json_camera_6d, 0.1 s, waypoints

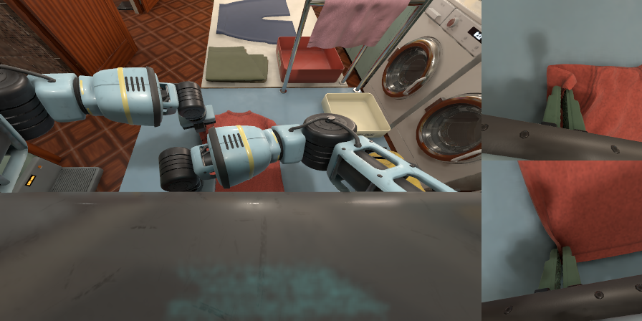R -123 113 507, 1 45 89, 100 -1 -1, 6. L -150 -130 626, -8 13 99, 97 -23 11, 6. Base. Head 0 63. Camera 1318, 0 -45 -89
{"right": {"position": [-0.123, 0.113, 0.507], "rotation": [-0.010, -0.891, 0.454, 1.000, -0.014, -0.006], "gripper": 0.006}, "left": {"position": [-0.150, -0.130, 0.626], "rotation": [-0.243, -0.964, 0.106, 0.967, -0.232, 0.109], "gripper": 0.006}, "base": [0.000, 0.000, 0.000], "head": [-0.001, 1.101]}

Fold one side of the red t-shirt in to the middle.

{"right": {"position": [-0.119, 0.114, 0.511], "rotation": [-0.016, -0.892, 0.452, 1.000, -0.016, 0.004], "gripper": 0.007}, "left": {"position": [-0.153, -0.129, 0.627], "rotation": [-0.243, -0.964, 0.110, 0.967, -0.231, 0.109], "gripper": 0.001}, "base": [0.000, 0.000, 0.000], "head": [0.003, 1.099]}
